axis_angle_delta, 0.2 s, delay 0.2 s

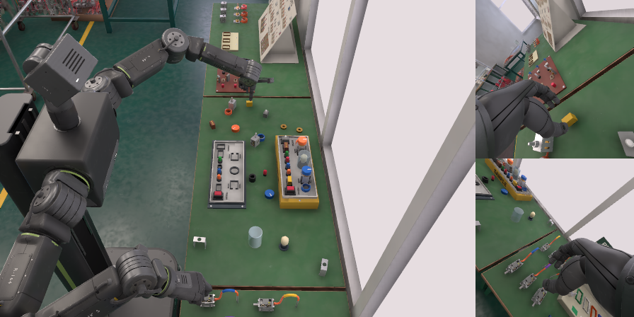R 389 -365 191, 0 0 -100, 97 25 0, 28, tips 12 19 104, 20 59 106, 5 60 105, -8 34 55, -18 33 50. L 542 550 58, 0 -1 -100, 11 -99 1, 36, tips 13 -15 104, 20 -64 105, 5 -64 106, -8 -34 55, -18 -33 50. Base. Camera 494 -762 1090, 0 68 -74, 100 1 1

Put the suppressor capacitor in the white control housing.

right position: 0.0 0.0 0.0; rotation: 1.00 0.01 -0.03 0.1; gripper: 2.9; thumb: 0.0 0.0 0.0; index: 0.0 0.0 0.0; middle: 0.0 0.0 0.0; ring: 0.0 0.0 0.0; little: 0.0 0.0 0.0
left position: 0.0 -0.1 -0.6; rotation: 0.08 0.54 0.83 0.7; gripper: 3.1; thumb: 0.0 -0.3 0.0; index: 0.0 0.2 0.0; middle: 0.0 0.2 0.0; ring: 0.0 0.0 0.0; little: -0.1 0.0 -0.1
base: 0.0 0.0 0.0
